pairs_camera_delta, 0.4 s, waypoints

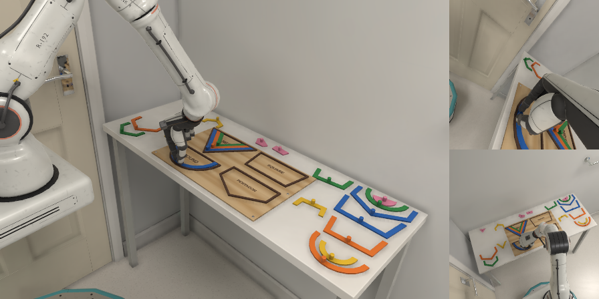R -155 23 1250, 0 84 55, -55 -45 70, 0, tips 21 50 176, 23 77 178, 9 64 89, -14 61 79, -31 59 72. Base. Camera 690, 3 -86 -51

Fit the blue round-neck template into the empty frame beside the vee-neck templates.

position x=+1 y=+1 z=+1 rotation rx=-2.2 ry=-1.1 rz=+1.7 thumb thumb_x=+1 thumb_y=+8 thumb_z=-2 index index_x=+1 index_y=-9 index_z=-3 middle middle_x=+0 middle_y=+0 middle_z=+0 ring ring_x=+0 ring_y=+0 ring_z=+0 little little_x=+1 little_y=+0 little_z=+0
